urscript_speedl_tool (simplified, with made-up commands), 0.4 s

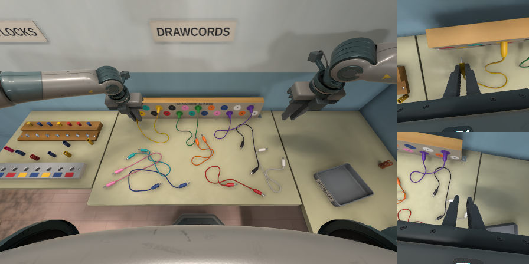R 333 457 376, 0 98 21, 100 0 0, 20. L -285 589 470, -1 98 19, 100 0 5, 12. Base. Head 0 56. Camera 664, 0 83 56, 100 0 0

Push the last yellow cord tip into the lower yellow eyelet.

right: speedl(in_tool([0.000, 0.000, 0.000, 0.00, 0.00, 0.00]), a=5)
right: rq_move(215)
left: speedl(in_tool([0.012, 0.001, 0.027, 0.00, 0.00, 0.00]), a=5)
left: rq_move(255)
set_base([0.000, 0.000, 0.000])
set_head([0.00, 0.00])
